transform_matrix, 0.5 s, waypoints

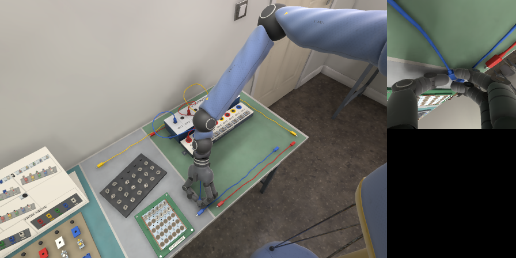R 572 -191 12, -3 57 -82, -94 26 21, 6, tips 0 -16 159, 15 15 160, -15 9 160. Base. Camera 494 119 921, 15 -60 -79, -98 -20 -4
matrix: -0.333 -0.943 -0.031 0.572 -0.780 0.256 0.571 -0.191 -0.530 0.214 -0.820 0.012; gripper: 0.006; thumb: 0.000 -0.016 0.159; index: 0.015 0.015 0.160; middle: -0.015 0.009 0.160
base: 0.000 0.000 0.000

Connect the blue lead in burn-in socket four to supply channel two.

matrix: -0.332 -0.943 -0.031 0.572 -0.780 0.256 0.571 -0.191 -0.531 0.213 -0.820 0.011; gripper: 0.000; thumb: 0.000 0.005 0.145; index: 0.015 -0.005 0.150; middle: -0.015 -0.004 0.152
